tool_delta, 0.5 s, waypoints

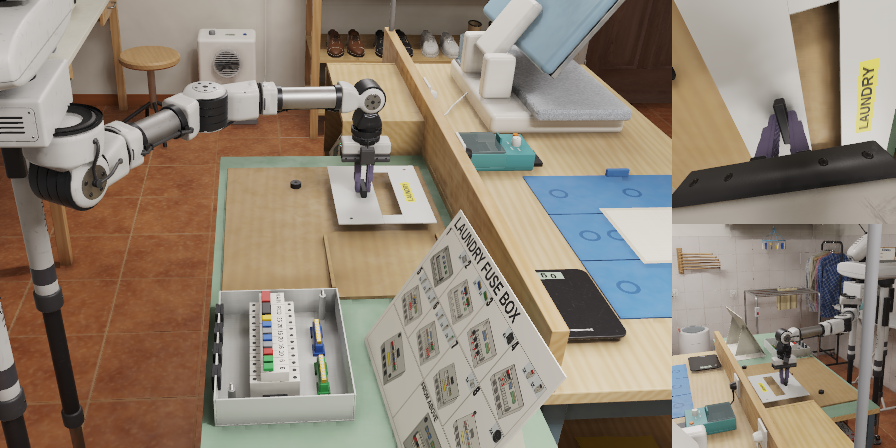R 95 824 1609, 0 100 0, 100 0 10, 13. Base. Camera 881, 2 50 87, 100 -4 0

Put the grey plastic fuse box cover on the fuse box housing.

R461462412500500532487 B500500500
